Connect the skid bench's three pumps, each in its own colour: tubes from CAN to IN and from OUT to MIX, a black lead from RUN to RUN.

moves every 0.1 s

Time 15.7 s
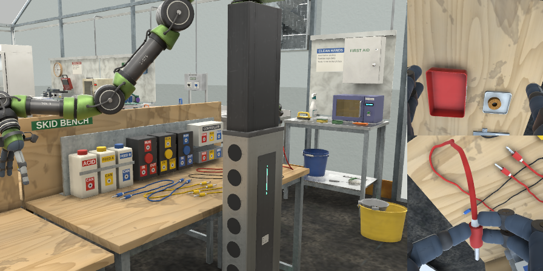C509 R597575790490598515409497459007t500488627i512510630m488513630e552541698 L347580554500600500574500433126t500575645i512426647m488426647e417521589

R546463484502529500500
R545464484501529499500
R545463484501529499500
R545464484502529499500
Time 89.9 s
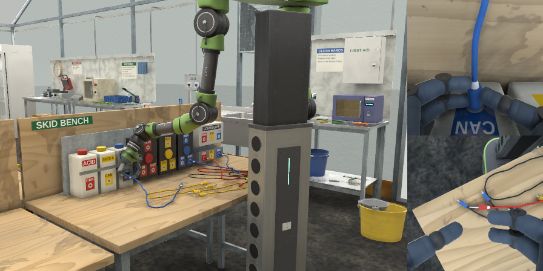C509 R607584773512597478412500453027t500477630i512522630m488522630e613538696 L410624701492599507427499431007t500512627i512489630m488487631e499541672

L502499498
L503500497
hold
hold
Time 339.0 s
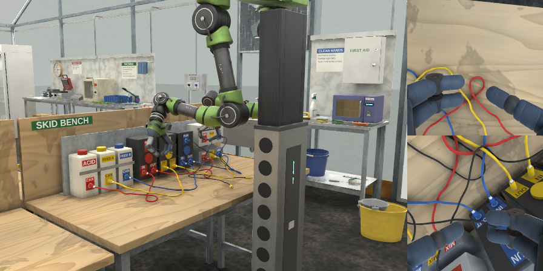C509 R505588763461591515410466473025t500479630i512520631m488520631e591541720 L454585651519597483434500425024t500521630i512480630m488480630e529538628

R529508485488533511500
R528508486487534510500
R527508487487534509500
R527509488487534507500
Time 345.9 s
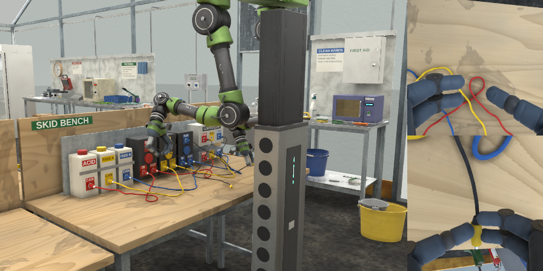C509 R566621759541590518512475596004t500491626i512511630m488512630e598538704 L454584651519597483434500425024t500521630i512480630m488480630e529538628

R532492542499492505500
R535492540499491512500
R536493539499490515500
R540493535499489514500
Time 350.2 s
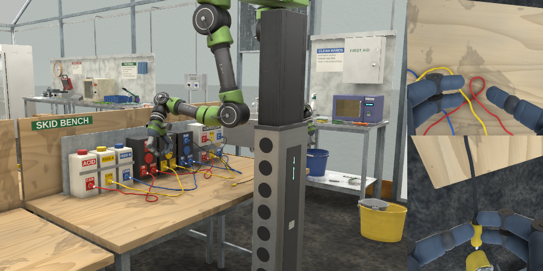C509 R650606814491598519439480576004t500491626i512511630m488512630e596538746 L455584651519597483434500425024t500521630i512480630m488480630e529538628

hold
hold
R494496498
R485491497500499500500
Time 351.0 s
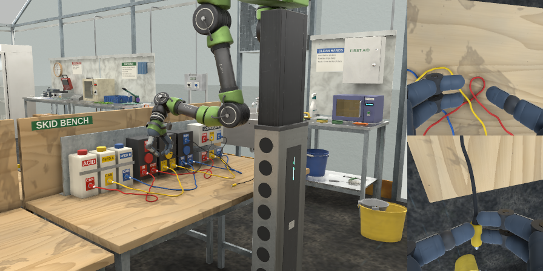C509 R635598811489598515428481567004t500491626i512510630m488512630e589540739 L455584651519597483434500425024t500521630i512480630m488480630e529538628

R446473491498472498500
R445475491498469498500
R444480492497465497500
R443486493497464497500
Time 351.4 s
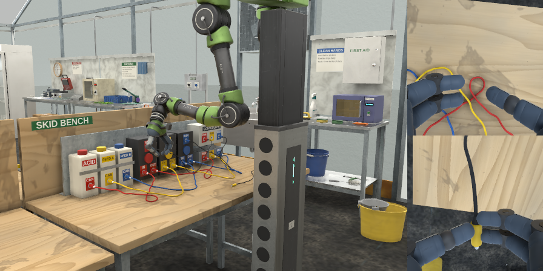C509 R615589808488599508407486534004t500491626i512510630m488512630e582541729 L455584651519597483434500425024t500521630i512480630m488480630e529538628

R442493495498463497500
R442499496499462497500
R442503496500462497500
R442505496500462496500
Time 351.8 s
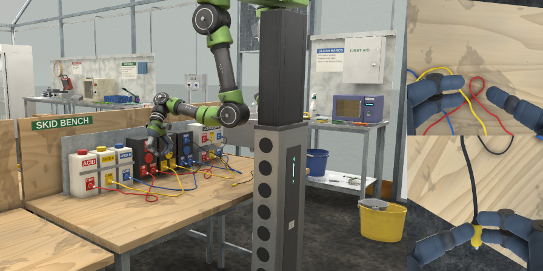C509 R594589807491600501401491489003t500491626i512510630m488512631e580541720 L455584651519597483434500425024t500521630i512480630m488480630e529538628

R442506496500463496500
R441506497501463497500
R440506497501465498500
R439506497502466498500
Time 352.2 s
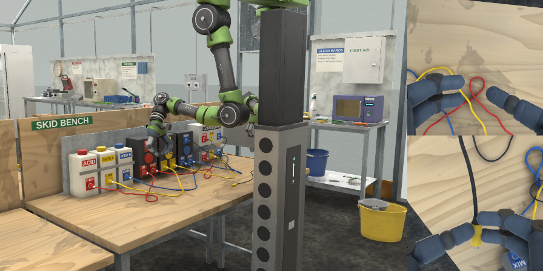C509 R573591806497600498415496447003t500491626i512510630m488512631e583541714 L455584651519597483434500425024t500521630i512480630m488480630e529538628

R439506498502469498500
R440506499502473498500
R440506501501479499500
R440506504501486500500
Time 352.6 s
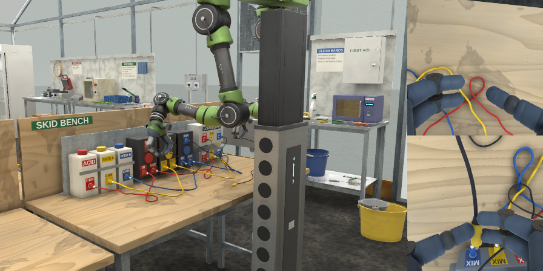C509 R551593805500600500436500423003t500491626i512510630m488512631e584541717 L455584651519597483434500425024t500521630i512480630m488480630e529538628

R440505509501492501500
R442505514
R450504519500499501500
R459504520
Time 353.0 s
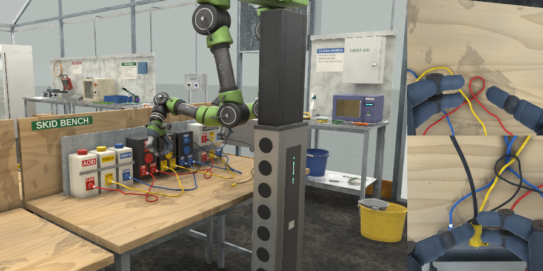C509 R532595811500600500440500420003t500491626i512510630m488512631e577541728 L454585651519597483434500425024t500521630i512480630m488480630e529538628

R471502518
R480501514
R490500508
hold
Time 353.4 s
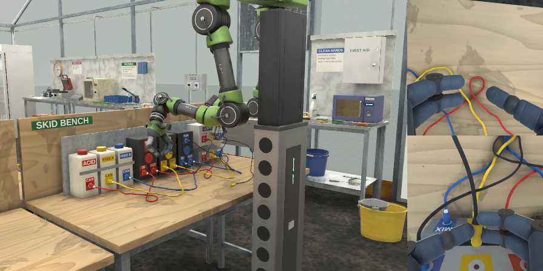C509 R524596816500600500440500420003t500491626i512510630m488512631e571540736 L454584651519597483434500425024t500521630i512480630m488480630e529538628

hold
hold
hold
hold
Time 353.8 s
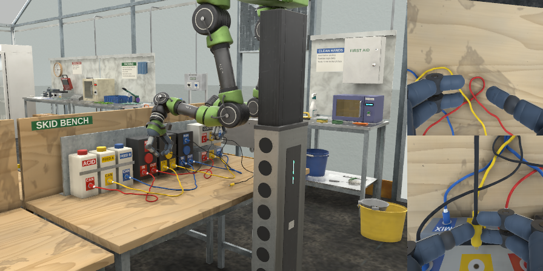C509 R524596816500600500440500420003t500491626i512511630m488512631e570540736 L454584651519597483434500425024t500521630i512480630m488480630e529538628

R502500500
hold
hold
hold
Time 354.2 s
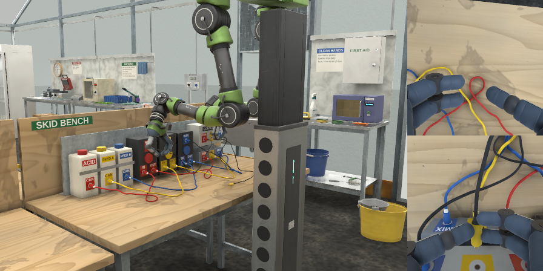C509 R525596816500600500440500420003t500491626i512511630m488512631e571540736 L454584651519597483434500425024t500521630i512480630m488480630e529538628

R501499499
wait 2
R496499503499500499500
R490498507
R486497511499500498500
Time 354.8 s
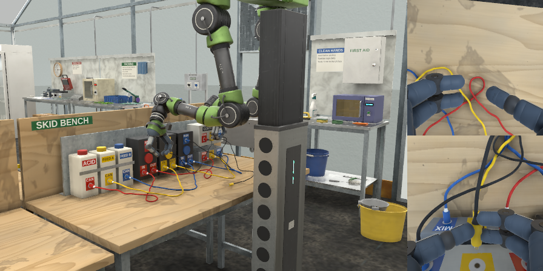C509 R524596817500600499440500420003t500491626i512511630m488512631e569540737 L455584651519597483434500425024t500521630i512480630m488480630e529538628

R486498512499501499500
R488498510
R491499507
R495499504
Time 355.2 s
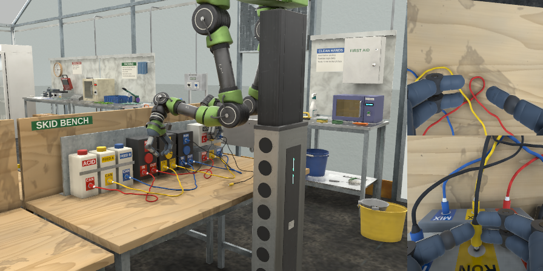C509 R519596821502600498439500421003t500491626i512510630m488512631e564538742 L454585651519597483434500425024t500521630i512480630m488480630e529538628

hold
hold
hold
hold
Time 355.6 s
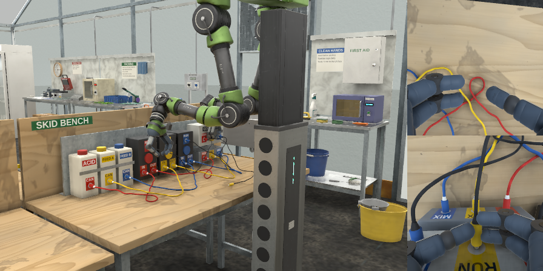C509 R519596821501600498439500421003t500491626i512510630m488512631e564538743 L455584651519597483434500425024t500521630i512480630m488480630e529538628

hold
hold
R499498501
R496498503501500501500
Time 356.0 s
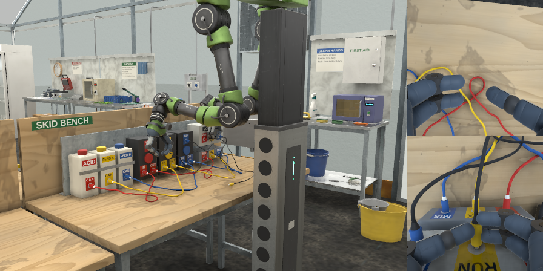C509 R518596821501600498439500421003t500491626i512510630m488512631e564538743 L454584651519597483434500425024t500521630i512480630m488480630e529538628

R493498506502500502500
R491498507503499503500
R490497509503499503500
R490498508
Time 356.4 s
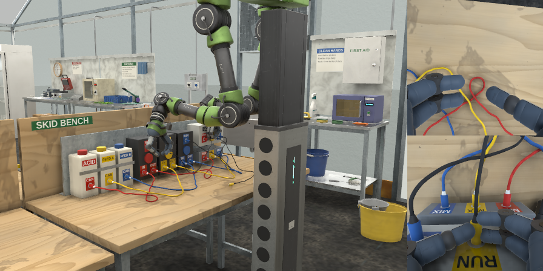C509 R517596822499600501440500420003t500491625i512510630m488512631e563538743 L455584651519597483434500425024t500521630i512480630m488480630e529538628

R491498508502500502500t500509496i500490495m500489494
hold
Rt500510494i500489494m500488493
R491499508t500508496i500491495m500490494
Rt500505498i500493496m500492496
Rt500503500i500495498m500494497
R492499507t500500501i500497499m500496498
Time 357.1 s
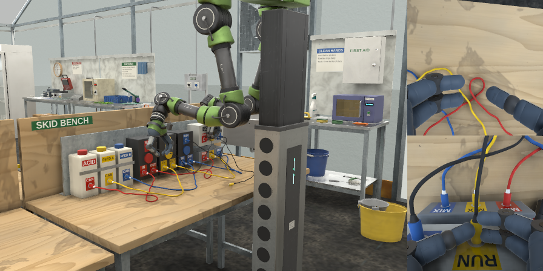C509 R517595822498600502440500420003t500491626i512511630m488512631e563538743 L455584650519597483434500425024t500521630i512480630m488480630e529538628

R497499502
R502499498
R503500497m500496498
Rt500501500
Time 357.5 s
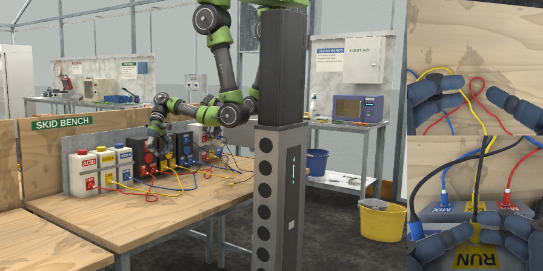C509 R517595822498600502440500420004t500490628i512511631m488511631e565539742 L454585651519597483434500425024t500521630i512480630m488480630e529538628

hold
hold
Ri500498499m500498499
R502501499t500501500i500499500m500499500
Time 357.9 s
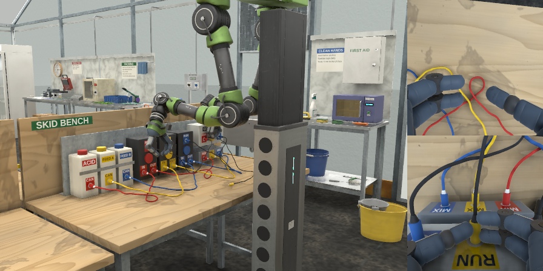C509 R517595822498600502440500420005t500489628i512510631m488511631e565539742 L454584651519597483434500425024t500521630i512480630m488480630e529538628

Rt500499500i500501500m500501500
Rt500498500i500503500m500502500
Rt500496500i500504500m500504500
Rt500495500i500505500m500505500
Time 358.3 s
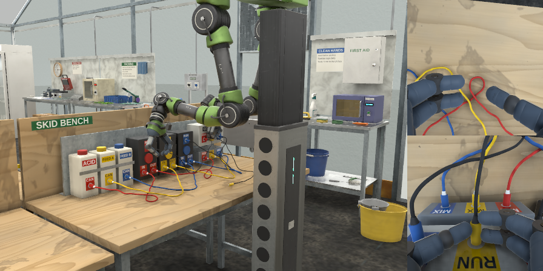C509 R517595822498600502440500420009t500487628i512513631m488513631e565539742 L454585651519597483434500425024t500521630i512480630m488480630e529538628

Rt500492501i500508500m500508500
Rm500505500
Ri500504500
hold
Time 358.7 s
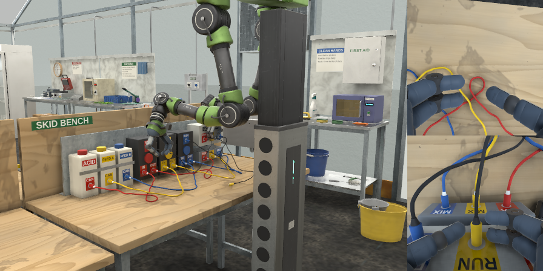C509 R518595822498600502440500420023t500480629i512520631m488520631e565539741 L454584651519597483434500425024t500521630i512480630m488480630e529538628

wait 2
R502498498
R507491494
R513484487
R522478474500498500500
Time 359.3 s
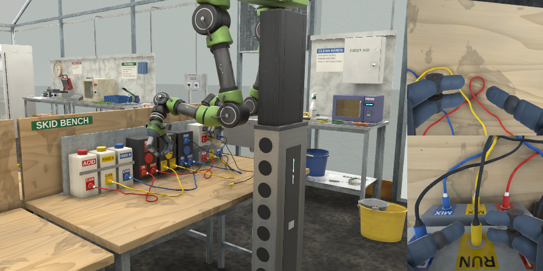C509 R519593820498600502440500420023t500480629i512520631m488520631e567539740 L454584651519597483434500425024t500521630i512480630m488480630e529538628

R530478461499495500500
R533486450499490500500
R533496445499485500500
R530505442499479500500
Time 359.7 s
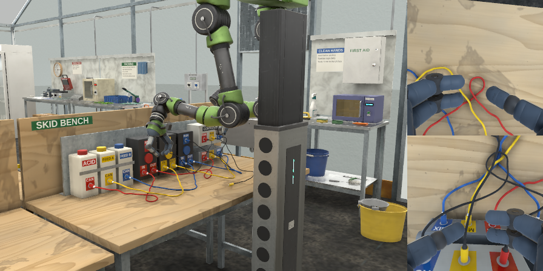C509 R530588805497600501448500414023t500480629i512520631m488520631e580542725 L455584651519597483434500425024t500521630i512480630m488480630e529538628

R526508442498476500500
R520510440498473500500
R513511439498472500500
R506511437498470500500
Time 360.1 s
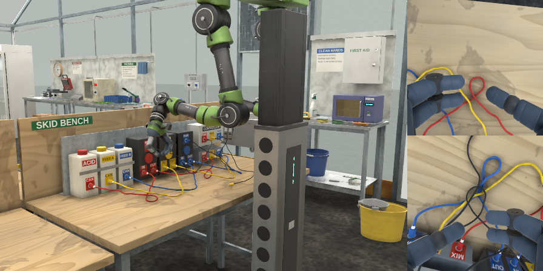C509 R537591783498600499478498403023t500480629i512520631m488520631e598539708 L454584651519597483434500425024t500521630i512480630m488480630e529538628

R500511437498470500500
R496511436498469500500
R494512436498469499500
R494512437498469499500
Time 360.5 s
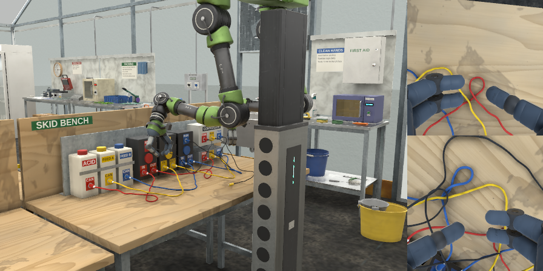C509 R537595761500600497515497401023t500480629i512520631m488520631e616533706 L455584651519597483434500425024t500521630i512480630m488480630e529538628

R494512437498470499500
R494513437498472500500
R494515437498474500500
R496521439498476499500
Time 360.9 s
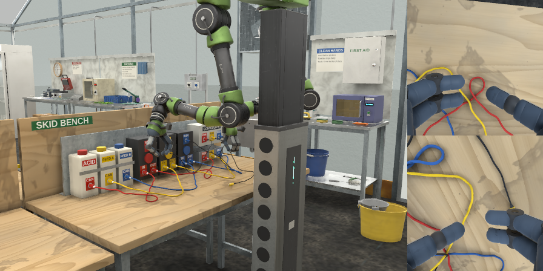C509 R535599739502600496549495413023t500480629i512520631m488520631e627529723 L455584651519597483434500425024t500521630i512480630m488480630e529538628

R498526441498479499500
R500530447498484499500
R502531454498490500500
R502529463499495500500
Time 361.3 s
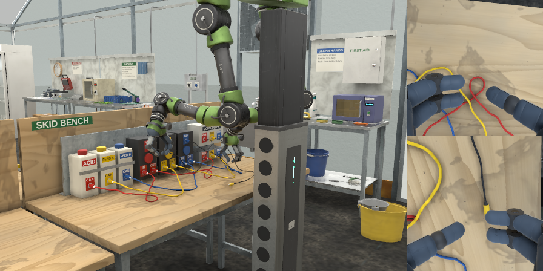C509 R535609720505600496566494425023t500480629i512520631m488520631e621531741 L455584651519597483434500425024t500521630i512480630m488480630e529538628

R502524470
R501515481
hold
hold
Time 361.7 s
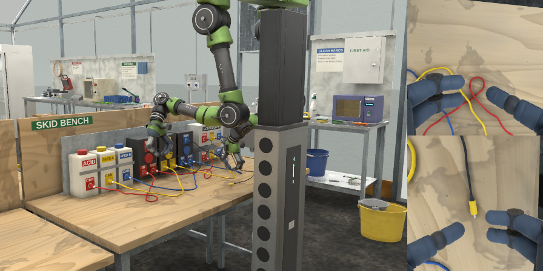C509 R535616712504600495568494427023t500480629i512520631m488520631e614533746 L454584651519597483434500425024t500521630i512480630m488480630e529538628

R501500500
hold
hold
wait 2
R499500500
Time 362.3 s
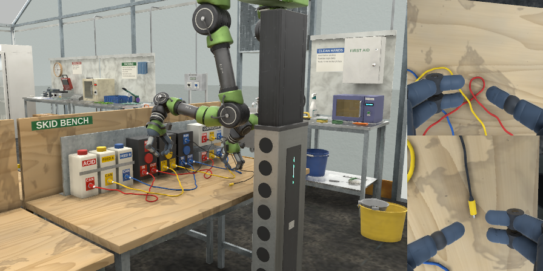C509 R535616712505600495568493427023t500480629i512520631m488520631e614533746 L455584651519597483434500425024t500521630i512480630m488480630e529538628

hold
hold
hold
R500508500499499500500
R500518500
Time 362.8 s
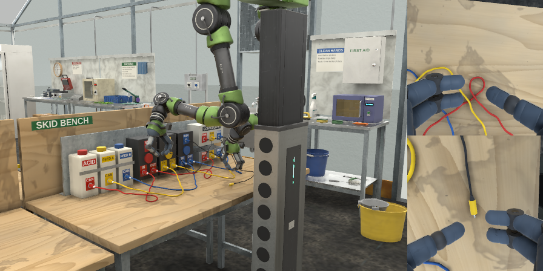C509 R535616712505600495568493427023t500480629i512520631m488520631e614533745 L455584651519597483434500425024t500521630i512480630m488480630e529538628

R500529500499498501500
R500535500499497501500
R500535500
R500530500
